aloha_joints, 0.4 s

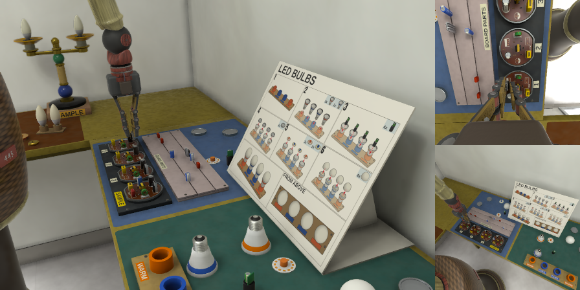R joints -58 36 45 82 -1 16 121, 307 446 851, 1 0 -100, -89 -46 -1, 10. Torso joints 408. Base. Camera 735 -704 1286, -13 91 -39, 99 11 -6
[-1.014, 0.628, 0.784, 1.438, -0.011, 0.280, 2.115, 0.07, 0.408, 0.000, 0.000, 0.000]

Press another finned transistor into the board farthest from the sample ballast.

[-1.018, 0.643, 0.787, 1.430, 0.008, 0.274, 2.101, 0.00, 0.408, 0.000, 0.000, 0.000]
